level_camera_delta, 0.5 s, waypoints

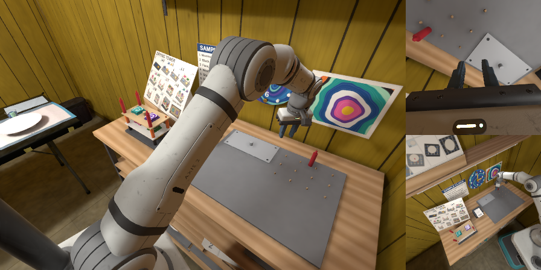R 316 494 605, -1 99 13, -100 -1 -5, 30. Camera 660, -2 63 78, 100 4 0

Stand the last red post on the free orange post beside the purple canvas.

R629540470504504499500
